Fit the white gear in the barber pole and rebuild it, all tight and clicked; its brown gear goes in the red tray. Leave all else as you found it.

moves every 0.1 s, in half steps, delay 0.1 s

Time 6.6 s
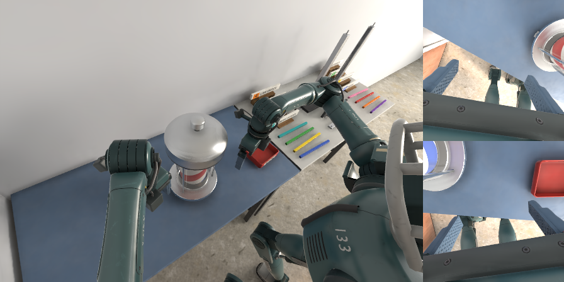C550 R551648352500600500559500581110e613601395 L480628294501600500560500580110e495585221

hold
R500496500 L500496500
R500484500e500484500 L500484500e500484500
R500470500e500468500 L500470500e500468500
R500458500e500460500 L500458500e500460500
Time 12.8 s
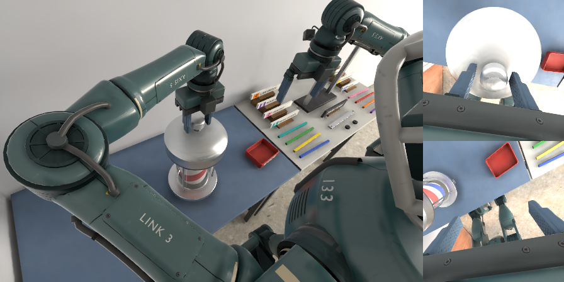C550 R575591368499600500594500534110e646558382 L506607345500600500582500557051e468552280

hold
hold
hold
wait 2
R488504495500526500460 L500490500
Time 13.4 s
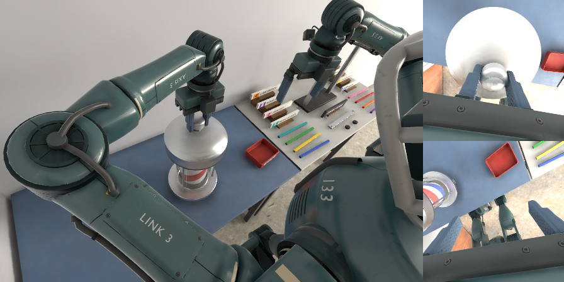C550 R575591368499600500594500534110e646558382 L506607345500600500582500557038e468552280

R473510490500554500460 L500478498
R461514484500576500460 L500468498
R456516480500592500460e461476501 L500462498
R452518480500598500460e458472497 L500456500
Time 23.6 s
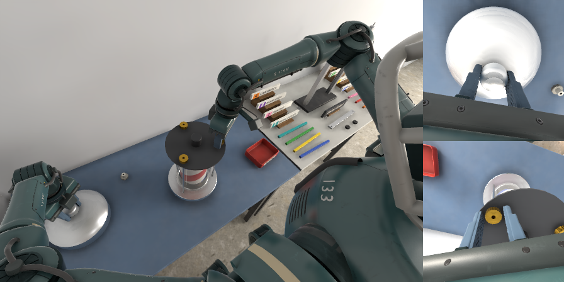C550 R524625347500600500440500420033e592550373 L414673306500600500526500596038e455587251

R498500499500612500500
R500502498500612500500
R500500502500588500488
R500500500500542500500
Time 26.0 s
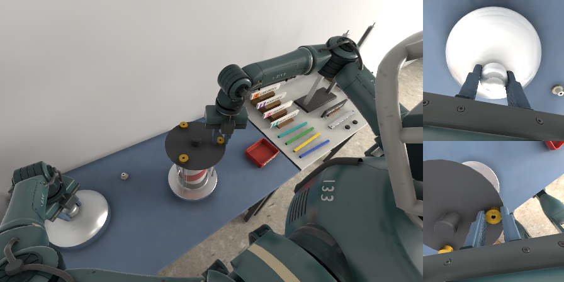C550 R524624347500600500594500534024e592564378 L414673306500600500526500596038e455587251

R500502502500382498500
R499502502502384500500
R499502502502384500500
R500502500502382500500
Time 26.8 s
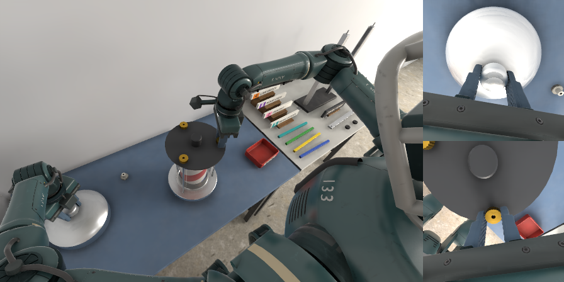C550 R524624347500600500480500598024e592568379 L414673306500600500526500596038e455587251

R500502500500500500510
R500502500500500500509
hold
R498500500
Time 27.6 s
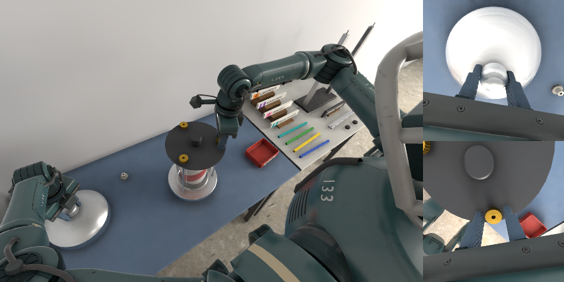C550 R524625347500600500506500600033e592566379 L414673306500600500526500596038e455587251

R499500502500616502500
R500500500500618502500
R500500500498618500500
R500500500498616500500
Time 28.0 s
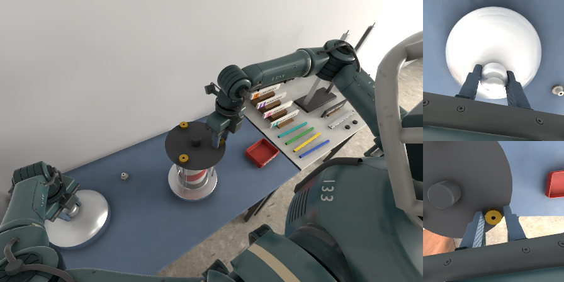C550 R524625347500600500582500558033e592564378 L414673306500600500526500596038e455587251

R499500502500618500500e501480496
R498500500500618500500
R500500500500616500500
R500500500500616502500
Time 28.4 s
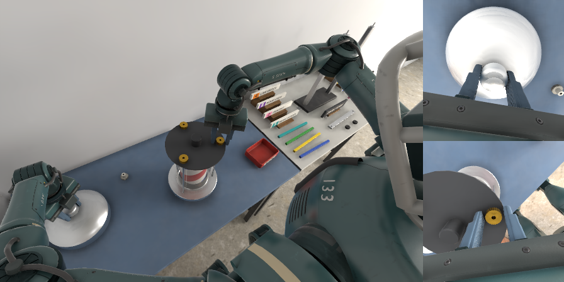C550 R524625347500600500596500473033e592560377 L414673306500600500526500596038e455587251

R500500500500618502500e501478494
R498500499498618500500
R498500500498618500500
R498500500500618500500
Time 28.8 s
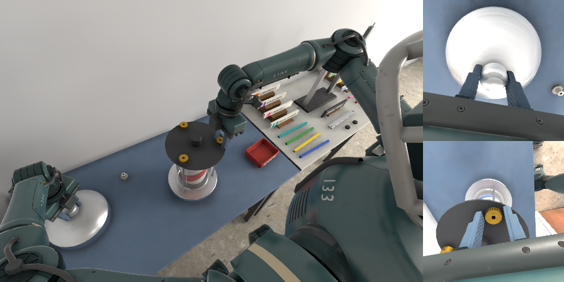C550 R524624347500600500549500413033e592557376 L414673306500600500526500596038e455587251

R500502500500616500500e499474488
R500500500500616502500
R500500500500618500500
R498500500500618500500
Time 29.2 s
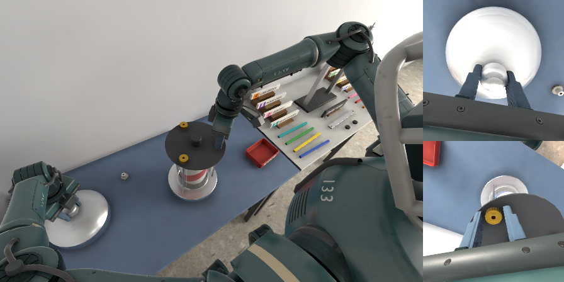C550 R524625347500600500463500407033e592552374 L414673306500600500526500596038e455587251

R498500500500618500500
R498500500499616502500
R500502500500608502487
R500500500500568500500
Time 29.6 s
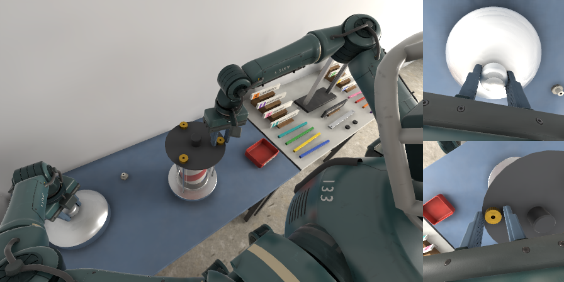C550 R524625347500600500404500471033e592547371 L414673306500600500526500596038e455587251

R498500500500524500500
hold
R498500500500492500500
R498500500500450500495e501506506
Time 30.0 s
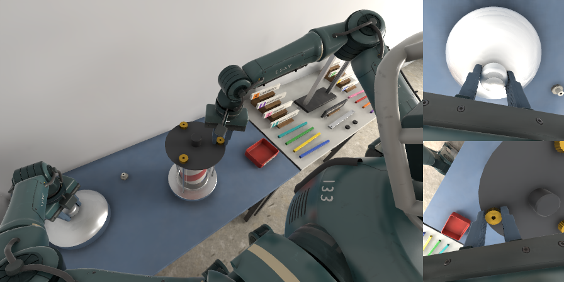C550 R524625347500600500400500500025e591545370 L414673306500600500526500596038e455587251

R498500500500406498500
R498500500500386498500
R498500500500382500500
R498500500500382500500
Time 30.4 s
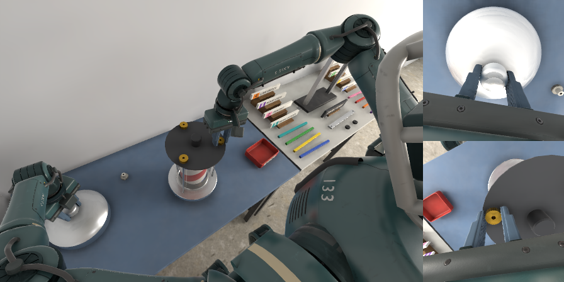C550 R524625347500600500416500445025e591549372 L414673306500600500526500596038e455587251

R498500500500382500500
R498500500500382500500e502518508
R498500500500382500500
R498500500500382500500
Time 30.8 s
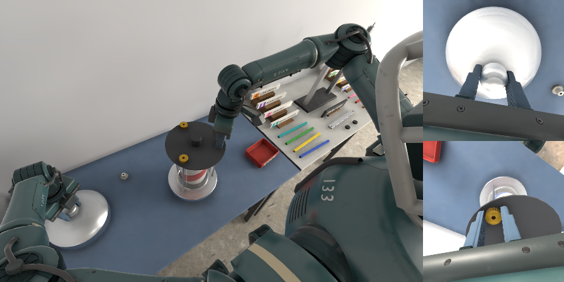C550 R524625347500600500502500400025e592555375 L414673306500600500526500596038e455587251

R498500500502382500500
R498500500502384500500
R498500500500384500500
R498500500500382500500e501512504
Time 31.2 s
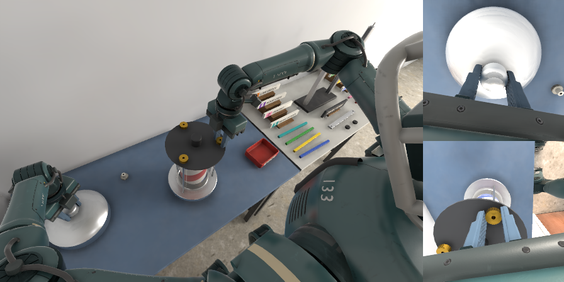C550 R524624347500600500579500439025e592560377 L414673306500600500526500596038e455587251

R500500500500382498500
R500500500501382498500
R500500500500382500500
R500500500500382498500
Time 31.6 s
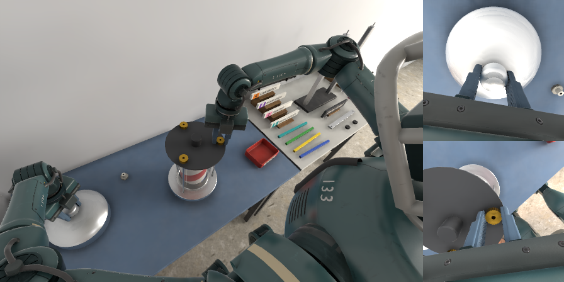C550 R524624347500600500597500523025e592563378 L414673306500600500526500596038e455587251

R500500500500382498500e499510502
R500500500500382498500
R500500500502382500500
R500500500502382500500
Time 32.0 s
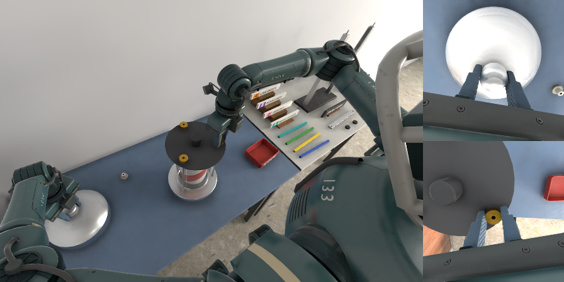C550 R524624347500600500542500591025e592566379 L414673306500600500526500596038e455587251

R500500500500390498500
R500500500500432498500
hold
hold
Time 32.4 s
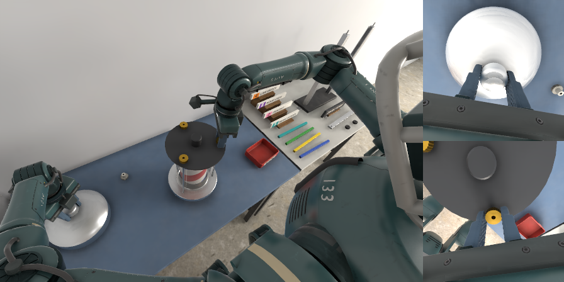C550 R524624347500600500480500598025e592568379 L414673306500600500526500596038e455587251

hold
R500500502500500500510
R500500502500500500508
hold
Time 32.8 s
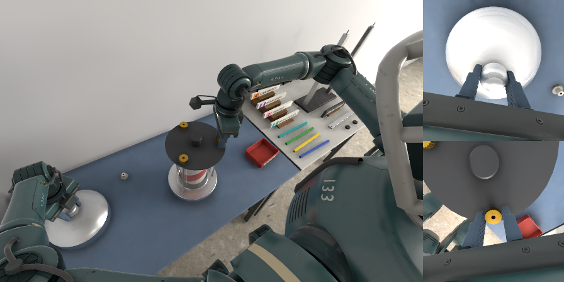C550 R524624348500600500480500598033e592568379 L414673306500600500526500596038e455587251

hold
R500500498500526500500
R500500500500574500500e499484496
R498502500500606500500
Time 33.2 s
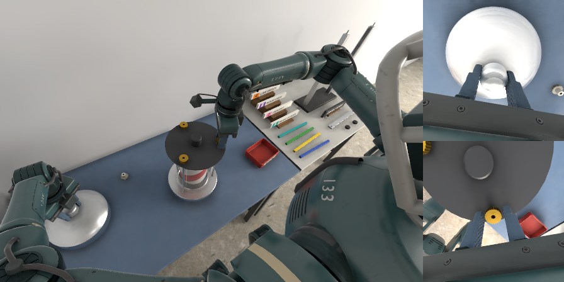C550 R524624347500600500496500600033e592568379 L414673306500600500526500596038e455587251

R498500500500614500500
R500500500500616500500
R500500500500616500500
R498500500500616502500
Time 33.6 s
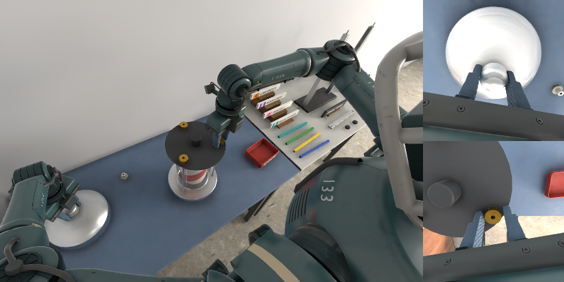C550 R524624347500600500581500559033e592564378 L414673306500600500526500596038e455587251

R498500500500616502500e501480496
R500502500498616500500
R500500500498618500500
R498500500500618500500
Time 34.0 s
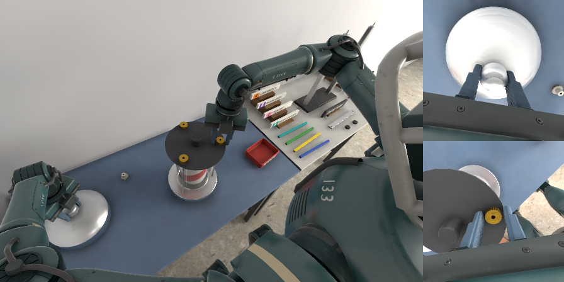C550 R524624347500600500597500475033e592561377 L414673306500600500526500596038e455587251

R498500500500616502500
R500500500500616502500
R500500500498616500500e501480494
R498500500498616500500
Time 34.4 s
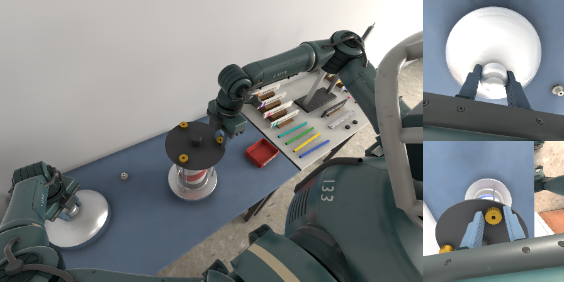C550 R524624347500600500542500409033e592557376 L414673306500600500526500596038e455587251

R498500500500616500500
R500502500500616500500
R500500500500616500500e499472488
R498500500500616500500
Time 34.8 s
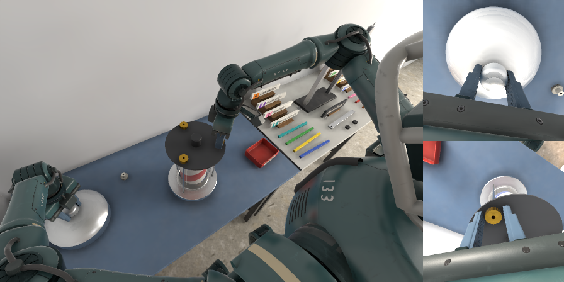C550 R524624347500600500456500410033e592552374 L414673306500600500526500596038e455587251

R498500500500616502500
R500500500500590502488
R500500500500542500500
hold
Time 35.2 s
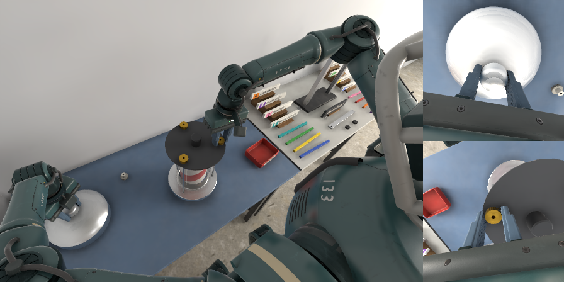C550 R524624347500600500412500453025e592548372 L414673306500600500526500596038e455587251

hold
R498500500500474500500
R498500500500426498494
R498500500500394498500
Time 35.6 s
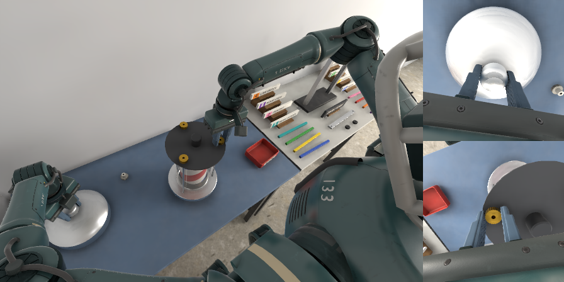C550 R524624347500600500426500432025e592550373 L414673306500600500526500596038e455587251

R498502500500386500500
R500502500500384500500e502516508
R500502500500384500500
R500502500502384500500
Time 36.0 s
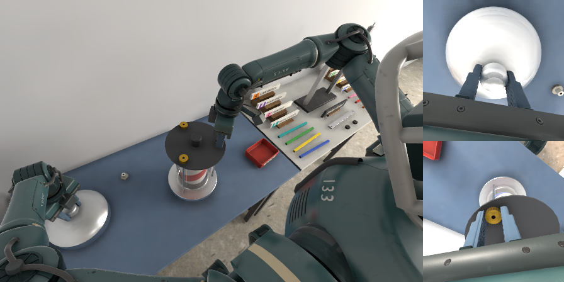C550 R524624347500600500505500400025e592555375 L414673306500600500526500596038e455587251

R500502500502384500500
R500502500500384498500
R500502500500382498500
R500502500502382500500e499514504
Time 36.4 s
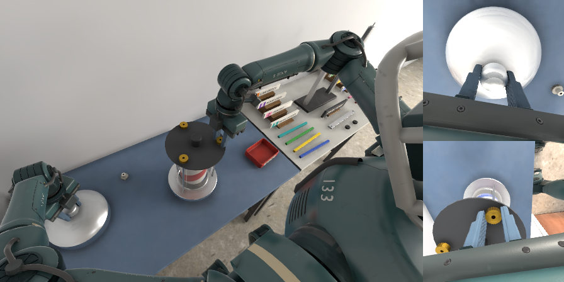C550 R524624347500600500581500441025e592560377 L414673306500600500526500596038e455587251

R500502500500384500500
R500502500500384498500
R500502500500384498500
R500502500500384498500
